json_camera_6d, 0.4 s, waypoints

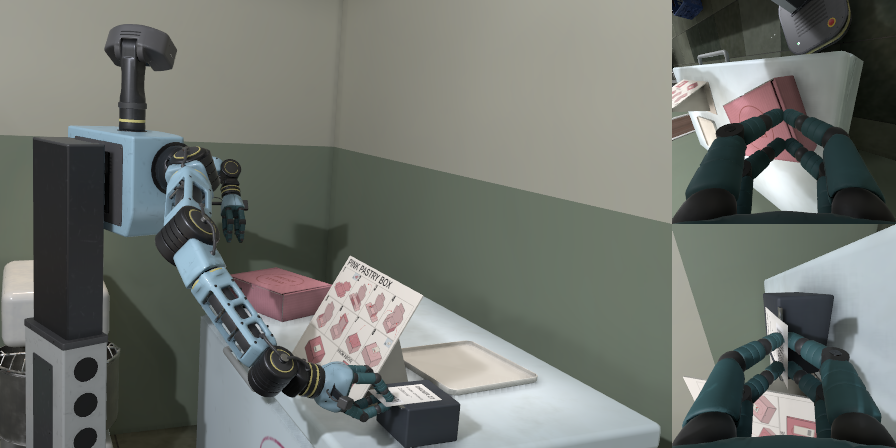R 81 315 1345, 85 30 43, -35 94 5, 0, tips 19 -8 131, 19 7 132, -19 7 132, -19 -8 132. L -305 40 2232, 14 91 -39, -32 41 85, 0, tips 18 6 130, 19 -7 131, -19 -5 130, -19 8 130. Base. Camera 612, 6 -98 -17
{"right": {"position": [0.081, 0.315, 1.345], "rotation": [0.385, 0.188, -0.903, -0.348, 0.936, 0.047], "gripper": 0.000, "thumb": [0.019, -0.008, 0.131], "index": [0.019, 0.007, 0.132], "middle": [-0.019, 0.007, 0.132], "ring": [-0.019, -0.008, 0.132]}, "left": {"position": [-0.305, 0.040, 2.232], "rotation": [-0.937, -0.004, -0.349, -0.319, 0.410, 0.854], "gripper": 0.000, "thumb": [0.018, 0.006, 0.130], "index": [0.019, -0.007, 0.131], "middle": [-0.019, -0.005, 0.130], "ring": [-0.019, 0.008, 0.130]}, "base": [0.000, 0.000, 0.000]}

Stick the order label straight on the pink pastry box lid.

{"right": {"position": [0.077, 0.306, 1.341], "rotation": [0.386, 0.183, -0.904, -0.353, 0.935, 0.039], "gripper": 0.000, "thumb": [0.019, 0.006, 0.125], "index": [0.019, -0.010, 0.123], "middle": [-0.019, -0.010, 0.123], "ring": [-0.019, 0.007, 0.123]}, "left": {"position": [-0.305, 0.040, 2.232], "rotation": [-0.937, -0.003, -0.349, -0.319, 0.411, 0.854], "gripper": 0.000, "thumb": [0.018, 0.004, 0.130], "index": [0.019, -0.004, 0.129], "middle": [-0.019, -0.001, 0.129], "ring": [-0.019, 0.005, 0.129]}, "base": [0.000, 0.000, 0.000]}
